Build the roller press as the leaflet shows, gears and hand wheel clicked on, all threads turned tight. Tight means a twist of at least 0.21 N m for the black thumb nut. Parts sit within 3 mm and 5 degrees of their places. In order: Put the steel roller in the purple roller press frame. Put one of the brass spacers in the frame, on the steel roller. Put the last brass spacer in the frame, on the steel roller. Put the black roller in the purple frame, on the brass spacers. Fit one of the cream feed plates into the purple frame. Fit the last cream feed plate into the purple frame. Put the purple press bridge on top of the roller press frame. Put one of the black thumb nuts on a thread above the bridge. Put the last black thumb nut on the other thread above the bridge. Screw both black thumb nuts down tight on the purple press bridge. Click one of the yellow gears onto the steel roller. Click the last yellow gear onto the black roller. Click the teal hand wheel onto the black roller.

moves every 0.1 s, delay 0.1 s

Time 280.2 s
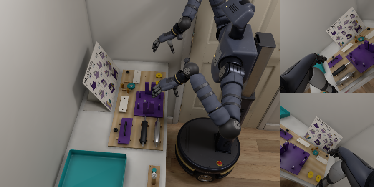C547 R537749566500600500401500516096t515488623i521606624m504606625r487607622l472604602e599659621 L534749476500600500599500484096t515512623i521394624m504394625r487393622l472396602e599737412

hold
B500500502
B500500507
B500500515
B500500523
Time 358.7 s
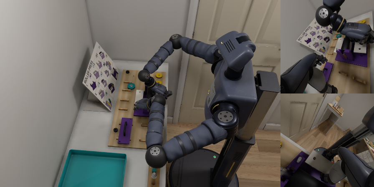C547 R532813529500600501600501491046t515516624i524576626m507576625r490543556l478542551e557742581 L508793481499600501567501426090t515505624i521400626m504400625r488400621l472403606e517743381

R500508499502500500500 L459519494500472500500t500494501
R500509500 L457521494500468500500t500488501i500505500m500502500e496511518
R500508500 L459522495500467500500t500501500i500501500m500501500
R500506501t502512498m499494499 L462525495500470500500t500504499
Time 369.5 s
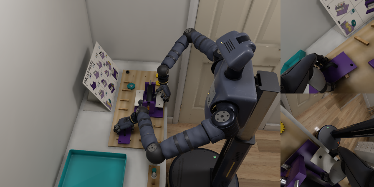C547 R530819530446583482584551484041t515518624i524574625m506573625r490540562l478541555e581742598 L477829476500600500600500491065t515493624i521412625m504412625r487412621l472416609e518762396

R502496498503499492500t500493500i500508500m500509500r500500502l501499503
R502496499504500491500r500500502
R502495498504500490500r500500502e484496492
R501494498504500490500e483495491
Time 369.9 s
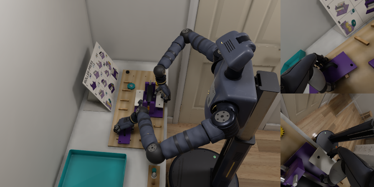C547 R532818530458590486591541488057t515511624i524583625m506583625r490540565l479539559e575741595 L477829476500600500600500491065t515493624i521412625m504412625r487412621l472416609e518762396

R501494499504500489500e483496490
R501494499504500489500
R500493499504500489500
R500494499504500489500
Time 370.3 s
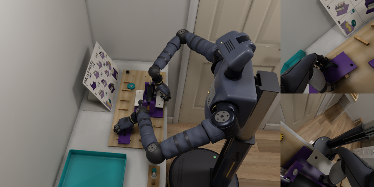C547 R532816529471595491595528490058t515511624i524583625m506583625r490540566l479539559e568740591 L477829476500600500600500491065t515493624i521412625m504412625r487412621l472416609e518762396

R500496499
R500499499501500498500 Lt501487500m500504499r501503500
R501500500
hold
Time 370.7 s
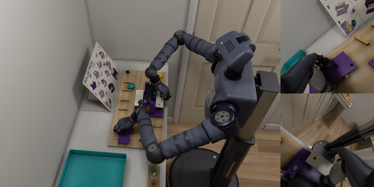C547 R533814529481598495598518491058t515510624i524583625m506583625r490540566l479539559e564739588 L477829476500600500600500491065t515493624i521412625m504412625r488413621l472416609e518762396

hold
hold
R502500505t500503500i500499500m500499500
R503500511t500508500i499497500m500497500r500500499l500500499
R504500514t500502500i500499500m501500500r500501500l500500501
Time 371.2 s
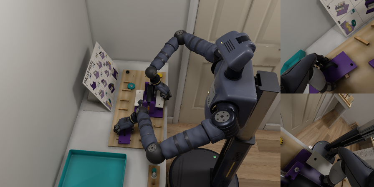C547 R533814531481598495598518491056t515512624i524583625m506583625r490540566l479539559e565739588 L477829476500600501600500491065t516493624i521412625m504412625r488413621l472416609e518762396

R504501515t500505500i500497500m500497500r500500499l500500499
R502501511t500499500r500500501l500500501
R500500507t500503500m500498500r499500500l501500500
R498500503t500498500m500499500r500500501l500500501
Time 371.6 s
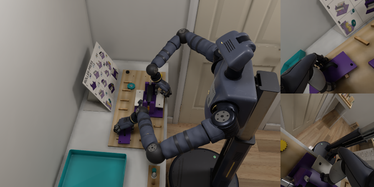C547 R535814536481598495598518491049t515516624i524580625m506580625r490540566l479539559e569739591 L477829476500600500600500491065t516493624i521412625m504412625r488413621l472416609e518762396

R497500501 Lt499488499
R498500500
R499500500
R499500500
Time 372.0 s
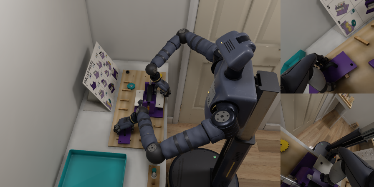C547 R534814537481598495598518491050t515515624i524579625m506579625r490540566l478539560e569739591 L477829476500600500600500491065t516493624i521412625m504412625r488413621l472416609e518762396

R498500500
hold
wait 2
R500501500 Lt499480499i500510500m500506500r500503500
R500502500 Lt500470496i500515499m501509499r500505500
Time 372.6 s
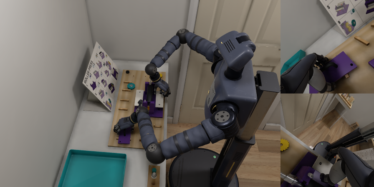C547 R533814537481598495598518491050t515515624i524579625m506579625r490540566l478539560e568739591 L477829476500600500600500491065t516493624i521412625m504412625r488413621l472416609e518762396

R502501500 Lt500470496
R503498500 L500499500t501469495i499516499m500511498l500501500
R503489500 L500491500
R501479500500501500500t500504500i500496500m500496500e502488503 L500481500m500510499
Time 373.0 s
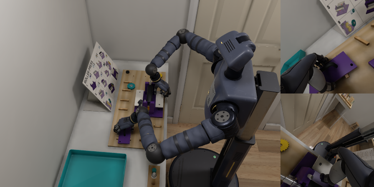C547 R534815537481598495598518491050t515515624i524579625m506579625r490540566l478539560e569739591 L477829476500600500600500491064t516492624i521413625m504413625r488413621l472416609e518762396

R499470501500506500500t500505500i500495500m500495500e504485504 L501467500i500516499
R497464504500512499500t500501500i500499500m501500500e509484507 L502455502
R489463514500522498500t501508499i500496499m500497499r500500499l501500499e511484508 L504445506
R480466525500530498500t500501500i500499500m500499500 L508441512e490475506
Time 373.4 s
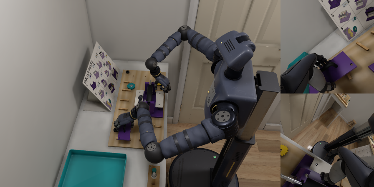C547 R533802537481598496597518482043t515518624i524576625m506576625r490540566l478539560e571733593 L478816476500600501600500491064t516492624i521413625m504413625r488413622l472417609e517756394

R476475531500534498500t500509499i499495499m500495499r500500499 L515445522e490476517
R475485533500535498500t499498501i500500501m500500501r500500501 L522452532e490478529
R475492532499535498500r500500501 L529465541e492486540
R476494530499534499500 L532475547500501500500e495490547
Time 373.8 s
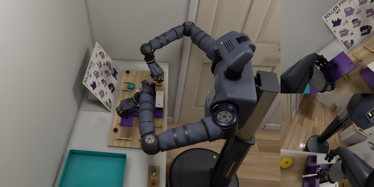C547 R523791550485599505577515437034t515524624i523572625m506573625r490540566l479539559e577729597 L484793485500600501600500491064t516492624i521413625m504413625r488413622l472417609e512746401

R477496530499534499500t500498500i500501500 L534485550
R477498529499534499500 L535491551
R478499528499534499500 L536496551500501499500
R479499527499534499500 L535500550e511492554
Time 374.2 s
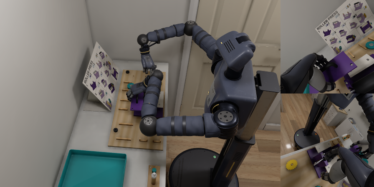C547 R513789563492599509535511407040t514519625i524574626m506575626r490540566l479539559e580729598 L498786507500600501600500490064t516492624i521413625m504413625r488413622l472417609e512744424

R479499527498534500500 L533505547e513487550
R479500527498534500500 L529509541e516495544
R479501527498534500500 L520513527e513504528
R478502527499534500500 L509514513
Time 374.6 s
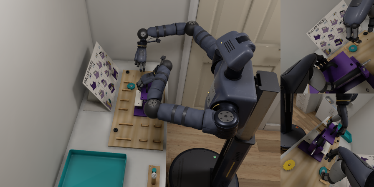C547 R504789574498600509490509401041t515519625i524575626m506575626r490540566l479539559e582730599 L511787526501600500599499489064t516492624i521413625m504413625r488413622l472417609e518741446

R478503527499534500500 L502510503t499469495
R478504526499534501500 L500505500
R478505528499535502500e501499501
R478508530499535502500e498497500
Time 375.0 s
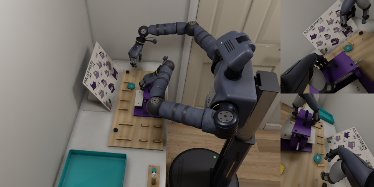C547 R493791588503600505436506424041t515519625i524575626m506575626r490540566l479539559e583731600 L515793532501600501599499489064t515492624i521413625m504413625r488413622l472417609e520744450

R477511530499534502500
R476516530499534502500
R476526529499534502500
R479535526500533502500 L500499499
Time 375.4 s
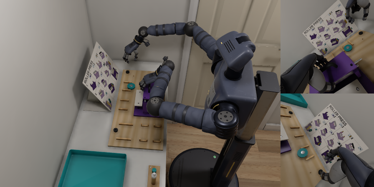C547 R483796602502600501406503467041t515519625i524575626m506575626r490540566l479539559e580731598 L515793532501600501599500489064t515492624i521413625m504413625r488413622l472417609e520744450

R485543519500526502500e481513490
R491545511501518502500e483516490
R496536504501509501500e487515492
R499523500
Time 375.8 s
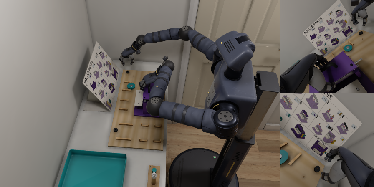C547 R476813611500600499400500507041t515519625i524575626m506575626r490540566l479539559e573737594 L515793532501600501599500489064t515492624i521413625m504413625r488413622l472417609e520744450

R500512499501500500500
R501506499
hold
hold
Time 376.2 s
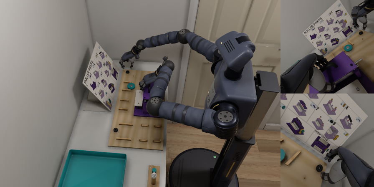C547 R476819611500600500400500509041t515519625i524575626m506575626r490540566l479539559e571741592 L515793532501600501599499489064t515492624i521413625m504413625r488413622l472417609e520744450

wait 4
R500499499 Lt501469495r500505500
hold
hold
hold
L501502499
L502505499499500500500
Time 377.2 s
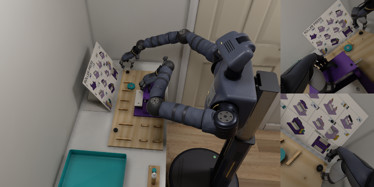C547 R476820611500600500400500509041t515519625i524575626m506575626r490540566l479539559e571741592 L515793532501600501599499489064t515492624i521413625m504413625r487413622l472417609e520744450

L501507500
L500507500
L500505500
L500502499
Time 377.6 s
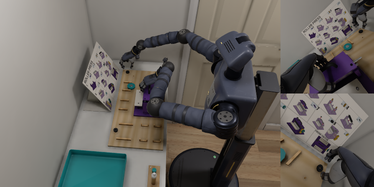C547 R476820611500600500400500509041t515519625i524575626m506575626r490540566l479539559e571741592 L515796532501600500599499489064t515492624i521413625m504413625r487413622l472417609e520746450

L501500499
hold
hold
R501508500 L500503500t501471496i500515500
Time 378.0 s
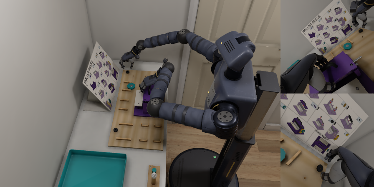C547 R476820611500600500400500509041t515519625i524575626m506575626r490540566l479539559e571741592 L515797531501600500599499489064t515492624i521413625m504413625r487413622l472417609e520746450

R501517500 L500506500t501474497i500514500m500509499r500504500
R500521500 L500507500t501476497i500513500
R500520500t500505500i500495500m500495500 L500507500t500482499i500509500m500506500r500503500
R500515500t500506500i500494500 Lt500494500i500503500m500502500r500501500
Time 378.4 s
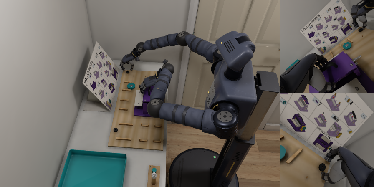C547 R476825611500600500400500509041t515519625i524575626m506575626r490540566l479539559e569745591 L515799531501600500599499489064t516492624i521413626m503413625r487413622l472417609e521748450

R500511499i500494500m500494500 L501501500t500501500i500499500m500499500r500499500l500499500
R501505500t500505500i500494500m500494500 Lt500501500i500498500m500498500r500498500l500497500
Rt500504500i500494500m500494500 Lt500502500i500497500m500497500r500496500
R500500500t500505500i500494500m500494500 Lt500503500i500496500m500496500r500495500
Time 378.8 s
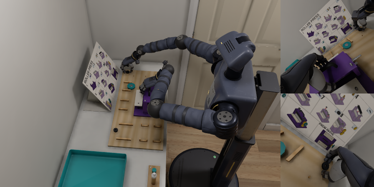C547 R476831611500600500400500509027t515525625i524567626m506568626r490540566l479539559e568749589 L515801532501600500599499489068t516494624i521411626m503411625r487412622l472415609e521748450

Rt500501500i500493500m500494500 Lt500510500i500490500m500491500r500491500l500490498
Rt501504499i500497499m500498499 Lt500508500i500493500m501494500r500494500
Rt501512497i499495498m500496498r500500498l500500499 Li500498500
Rt502519495i499493497m500494497r500500497l500500497 Ll500496498
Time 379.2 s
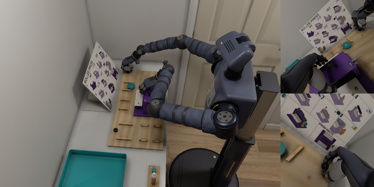C547 R476831611500600500400500509022t515526625i524563626m506563626r490540566l479539559e568749589 L515801532501600500599499489085t515503625i521402626m504403625r487403622l472406607e521748450

Rt502519494i498492497m499493496
Rt502519494i498490497m499491496r500500497l501500497
R500500500r500500497
Rt501512497i499491498m500494498r500500497l501501498
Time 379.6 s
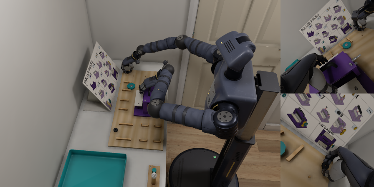C547 R476831611500600500400500509019t515529624i524564626m506563625r490540563l479539556e568749589 L515801532501600500599499489085t515504624i521403626m504403625r487403622l472402605e521748450

R499501501r500500497l500500498
Rr500500497l500500498
R500501500t501514496l500500498
Rt501516495m500494498r499501498
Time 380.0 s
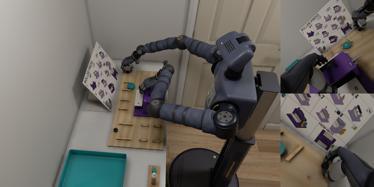C547 R476831611500600500400500509020t515528624i524563626m506562625r491540559l479539553e568749589 L515801532501600500599499489085t515504624i521403626m504403625r487403622l472402605e521748450

Rt501518495i498491497m500493498l500501499
R501495499t502519495i498490497 L500494499
R501486499500499500500m500492497r500501499l500501499 L499484499e497488499
R505474493500493500500t501513497i499492498m500494498l500501499 L499475499
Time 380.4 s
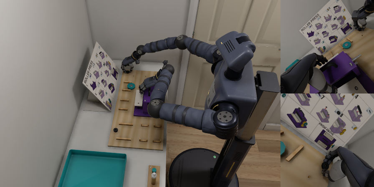C547 R476830611500600500400500509020t515529624i524563626m506563626r490540558l479540552e569748589 L515800531501600500599499489085t515504624i521403626m504403625r487403622l472402605e521748450

R516467481500484500500r500501499 L499469498500502501500
R524465470499476500500t501514496i499491497r500501499e531478521 L490471489500506500500
R528467463499470499500t502516495m500493497 L474478474500512500500
R529471460499466499500t502518495i498490497r500502499 L462487461500518500500
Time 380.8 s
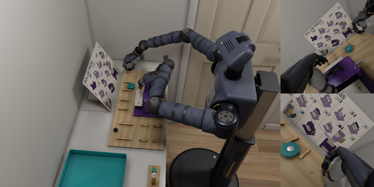C547 R482818604500600500401500487020t514528625i524563626m506563626r490542556l478541551e578740597 L513788530500600500599500485085t515504624i521403626m504403625r487403622l472402605e518741447

R527473461499464499500m499492497 L456494456500523500500e481491431
R527475462498464499500 L456498456500526500500
R528477464498464499500 L457501457500528500500
R529478465499464499500e504494502 L457504457500530500500
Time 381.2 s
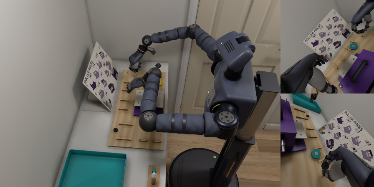C547 R494806587501600500421501439020t515529624i524563626m506562626r490543556l478541551e587737601 L495784511500600500589500454085t515504624i521403626m504403625r487403622l472402605e510738419

R528478463499464499500e500493500 L456507457500530500500
R528477461499465499500e499493500 L458511458501529500500
R530479460499467498500e499492500 L461517461501528500500
R531481460499471498500 L465526465500526500500
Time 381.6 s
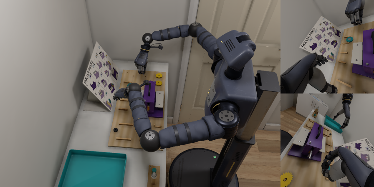C547 R507796571502600500463501407020t515529624i524563626m506562626r490543556l478541551e589734602 L477787493500600500560500420085t515504624i521403626m504403625r487403622l472402605e512738395

R530483460499476499500 L470536471500524501500
R527490466499483499500 L477547478500522501500
R518500477 L486551487500517501500
R509507488499498499500t501516495m500493497 L494546494500511501500
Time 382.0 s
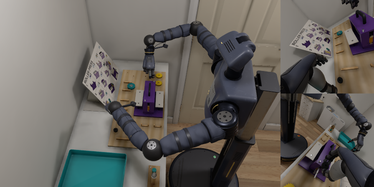C547 R520789554503600501498501400019t515529624i524563626m506562626r490543556l478541551e590732602 L463803479500600500528500404085t515504624i521403626m504403625r487403622l472402605e515748392

R504507495t501513497i499492498m500495498 L498533498500506501500
R501504498 L500520500
L500510500
R500500500i499492497 L500504500
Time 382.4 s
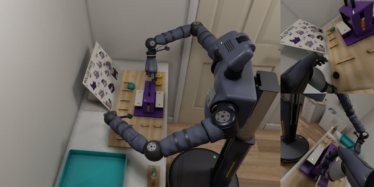C547 R522792551504600500500500400020t515528625i524563626m506563626r490543556l478541551e590733602 L461818478500600501517501401085t515504624i521403626m504403625r487403622l472402605e516757397

L500501500
hold
hold
hold
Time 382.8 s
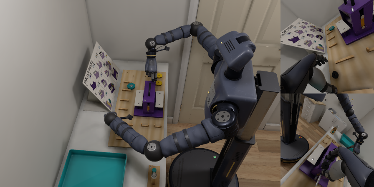C547 R522792551504600500500500400020t515528625i524563626m506562626r490543556l478541551e590733602 L461820478500600501517501401085t515504624i521403626m504403625r487403622l472402605e516758397

hold
Lt500501500i499498500m500511498r500504500l500501501
Lt500504500i497495499m500532488r500525496l501510503
Lt500507499i495493498m501548466r501549476l505543499
Lt500507498i496494498m502537458r503549452l508558475
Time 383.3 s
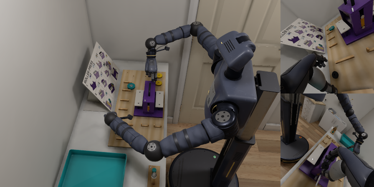C547 R522792551504600500500500400020t515528625i524563626m506562626r490543556l478541551e590733602 L461820478499600500517501401078t515507624i519400625m504428618r487421620l473410608e516758397

Lt500504499i497496499m502518464r504526454l505542454
Lm501505482r502507474l503514460
Lr500501493l500499481
Lr500501495l501500495
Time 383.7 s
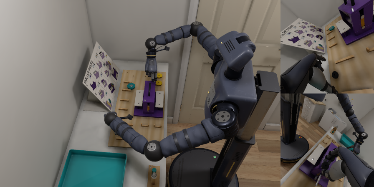C547 R522792551504600500500500400020t515528625i524563626m506562626r490543556l478541551e590733602 L461820478499600500517501401072t515512623i515394624m506456576r490459570l478462564e516758397

R500501500500500501500 Lt500494502i500506502m500500499l500500496
R500504500500500502500 L500501500t500488502i500511502
R500508500500500503500 L500502500t500489501i500512501
R500511500 L500503500t500489500i500511500
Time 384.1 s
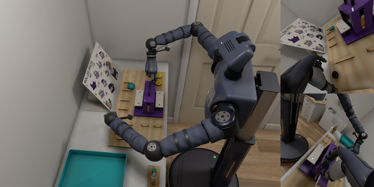C547 R522793551502600500500500400020t515528625i524563626m506562626r490543556l478541551e590733602 L461820478499600500517501401058t515504625i515404626m506456574r490460566l478461560e516758397

R500511500 L500503500t500491499i500510499
R500508500 L500503500t500490500i500511500
R500505500 L501503500t500488500i500512500
L501502500t500489500i500505500
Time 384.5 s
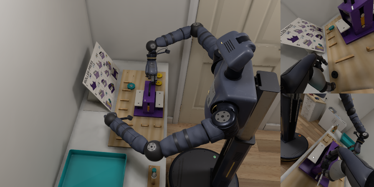C547 R522797551501600500500500400020t514529625i524563626m506562625r490543556l478541551e591735602 L461821478500600501517501401039t515491625i515417625m506456574r490460566l478461560e517758397

Rt501515496i498491498m500494498 L500502500t500491500i500505500
R500502500t502516495i498490497m500494497 L500503500t500501500i500503500
Rt502518494i498489497m500493497 L500503500t500497499i501510499m500500498r500499499l501500499
L500503500t500501500i500501500m499500500r500499500l501500500
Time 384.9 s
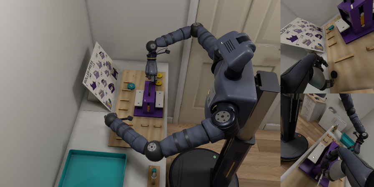C547 R522797551501600500500500400019t514529624i524563626m506562625r490543556l478541551e591735602 L462822478499600501517501401028t515484625i515424625m506456574r490460566l478461559e517759397

L500502500t500493499i500505499m500500499r500500499l500500499
L500502500t499499500i499497500m500500501r500500501l500500501
L500502500
L500503500
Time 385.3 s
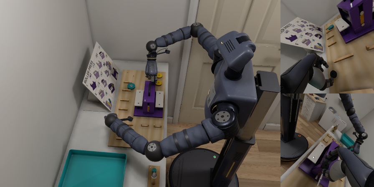C547 R522797551501600500500500400019t514529624i524563626m506562625r490543556l478541551e591735602 L462823478499600501517501401023t515480624i515427625m506457574r490460566l479461559e517760398

L500503500
L500503500
hold
L500502500
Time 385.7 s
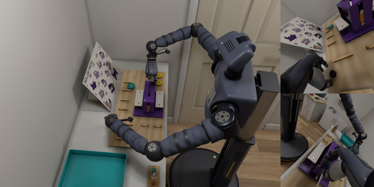C547 R522797551501600500500500400019t514529624i524563626m506562625r490543556l478541551e591735602 L462825478499600501517501401025t515481624i515425625m506457574r490460566l479461560e517760398

L500504500
L500508500e499500503
L499511500t500495500i500504500
L499513500
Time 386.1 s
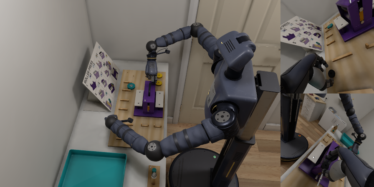C547 R522797551501600500500500400019t514529624i524563626m506562625r490543556l478541551e591735602 L462827478500600500517500401025t515481624i515425625m506457574r490460566l479461560e517761399

L500512500i500504500
L500507501t500496500i500504500
Li500504500
L500500500t500496500i500504500
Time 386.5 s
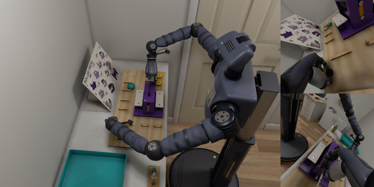C547 R522797551501600500500500400019t514529624i524563626m506562625r490543556l478541551e591735602 L462831478500600501517501401017t515476624i515430625m506457574r490460566l479461560e518763400

Lt500496500i500504500
Lt500496500i500504500
Lt500499500i500501500
Lt501493498i501507498m500500499r500500498l500500498
